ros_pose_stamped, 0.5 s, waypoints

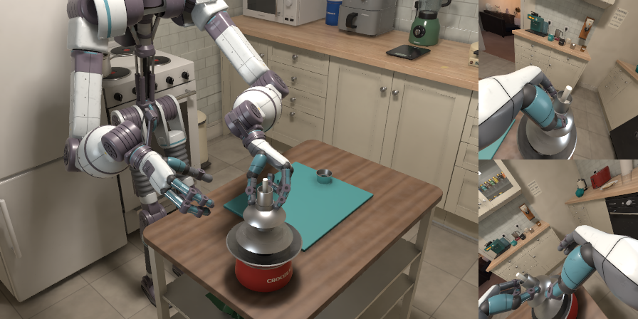R 760 -326 297, 55 69 -46, 78 -62 0, 100, tips 21 -3 153, 30 118 155, 6 118 155. L 829 -187 240, 38 -64 -67, -86 -51 0, 29, tips 21 -23 154, 22 -89 155, 9 -56 79. Base. Camera 1543 -893 929, -66 57 -49, 66 75 -1
right_pose: {position: {x: 0.7600, y: -0.3259, z: 0.2973}, orientation: {x: -0.769, y: -0.372, z: -0.468, w: 0.225}}
right_gripper: {position: 0.1002}
right_thumb: {thumb_x: 0.0213, thumb_y: -0.0025, thumb_z: 0.1531}
right_index: {index_x: 0.0299, index_y: 0.1180, index_z: 0.1548}
right_middle: {middle_x: 0.0057, middle_y: 0.1180, middle_z: 0.1547}
left_pose: {position: {x: 0.8288, y: -0.1871, z: 0.2402}, orientation: {x: 0.796, y: -0.452, z: 0.350, w: 0.200}}
left_gripper: {position: 0.0293}
left_thumb: {thumb_x: 0.0215, thumb_y: -0.0227, thumb_z: 0.1537}
left_index: {index_x: 0.0221, index_y: -0.0892, index_z: 0.1550}
left_middle: {middle_x: 0.0089, middle_y: -0.0555, middle_z: 0.0785}
base: {forward: 0.0000, left: 0.0000, turn_left: 0.000}

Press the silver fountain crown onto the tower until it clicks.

right_pose: {position: {x: 0.7599, y: -0.3259, z: 0.2979}, orientation: {x: -0.769, y: -0.372, z: -0.468, w: 0.225}}
right_gripper: {position: 0.0997}
right_thumb: {thumb_x: 0.0214, thumb_y: -0.0016, thumb_z: 0.1531}
right_index: {index_x: 0.0299, index_y: 0.1175, index_z: 0.1548}
right_middle: {middle_x: 0.0057, middle_y: 0.1176, middle_z: 0.1547}
left_pose: {position: {x: 0.7871, y: -0.1109, z: 0.2570}, orientation: {x: 0.804, y: -0.433, z: 0.357, w: 0.195}}
left_gripper: {position: 0.0495}
left_thumb: {thumb_x: 0.0214, thumb_y: -0.0094, thumb_z: 0.1537}
left_index: {index_x: 0.0214, index_y: -0.1057, index_z: 0.1551}
left_middle: {middle_x: 0.0089, middle_y: -0.0547, middle_z: 0.0905}
